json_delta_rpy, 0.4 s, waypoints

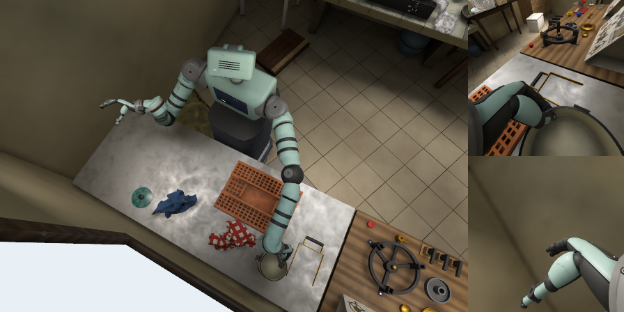R 499 -357 474, 95 -30 -11, -28 -94 21, 81, tips 13 -10 103, 18 89 104, 3 90 105. L 599 586 166, 51 27 -82, 81 -47 35, 0, tips 13 -32 104, 15 -42 105, 3 -44 105. Base. Camera 657 400 1430, -27 -20 -94, -53 85 -3

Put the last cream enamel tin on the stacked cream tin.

{"right": {"position": {"x": -0.4, "y": -0.1, "z": 0.1}}, "left": {"position": {"x": 0.7, "y": -1.2, "z": 1.0}, "rotation": {"roll": -0.1, "pitch": -0.2, "yaw": 0.0}, "thumb": {"thumb_x": 5.7, "thumb_y": -20.2, "thumb_z": -9.1}, "index": {"index_x": 0.9, "index_y": 12.7, "index_z": -6.3}, "middle": {"middle_x": 0.5, "middle_y": 7.0, "middle_z": -3.7}}}
